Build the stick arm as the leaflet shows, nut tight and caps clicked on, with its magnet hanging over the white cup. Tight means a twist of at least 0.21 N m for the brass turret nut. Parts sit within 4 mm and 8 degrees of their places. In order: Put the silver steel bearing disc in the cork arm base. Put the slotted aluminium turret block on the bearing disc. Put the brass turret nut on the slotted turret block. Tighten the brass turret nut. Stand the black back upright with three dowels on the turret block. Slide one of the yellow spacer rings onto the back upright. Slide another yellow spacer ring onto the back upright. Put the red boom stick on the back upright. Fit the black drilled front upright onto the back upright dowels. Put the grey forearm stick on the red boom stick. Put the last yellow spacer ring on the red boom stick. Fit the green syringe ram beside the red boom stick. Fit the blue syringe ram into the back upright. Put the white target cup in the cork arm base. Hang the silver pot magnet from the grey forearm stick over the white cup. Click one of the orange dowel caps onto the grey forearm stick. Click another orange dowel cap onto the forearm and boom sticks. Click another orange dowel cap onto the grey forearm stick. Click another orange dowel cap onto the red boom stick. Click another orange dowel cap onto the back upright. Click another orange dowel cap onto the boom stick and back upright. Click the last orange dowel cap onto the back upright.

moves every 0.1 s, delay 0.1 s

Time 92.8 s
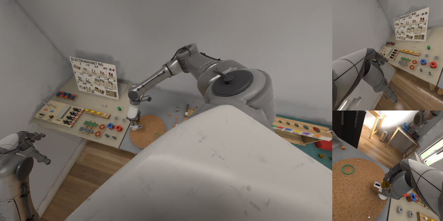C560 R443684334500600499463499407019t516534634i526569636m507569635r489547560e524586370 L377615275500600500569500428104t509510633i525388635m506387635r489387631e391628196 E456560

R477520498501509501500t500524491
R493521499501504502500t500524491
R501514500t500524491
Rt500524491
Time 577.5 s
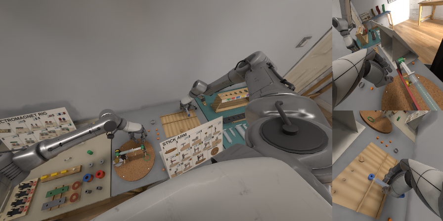C552 R537681394519598509404521482010t516537634i526563636m507563635r489547560e587563351 L456665319507596472404500473011t516463634i525436636m507436635r489435631e369599265 E476552

R461463475511504511500 L501505493
R462465474510504511500
R463465475510504511500
R462466475510504511500
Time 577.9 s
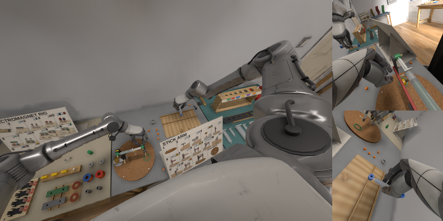C552 R521665385506597524401509491010t516537634i526563635m507563635r489547560e596554347 L457669317508595470404500473011t516463634i525436636m507436635r489435631e371601265 E476552

R462468472510504511500
R464469470510503511500
R465469467510503512500
R466470464509503513500
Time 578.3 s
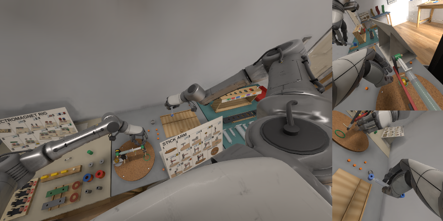C552 R504651374494592538400494497010t516537634i526563635m507563635r489547560e600553344 L457669317508595470404500473011t516463634i525436636m507436635r489435631e371601265 E476552

R469472461509502514500e502520497
R472474458509501514500
R475476454508501515500
R478479452507501516500
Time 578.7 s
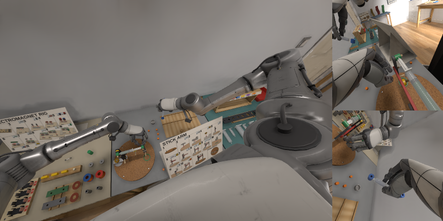C552 R490639359478584551403476499010t516537634i526563635m507563635r489547560e601560343 L457670317508595470404500473011t516463634i525436636m507436635r489435631e371601265 E476552

R483482449507500516500e497538494
R486485446507499516500e495540494
R490487445506498516500
R493490444505497516500
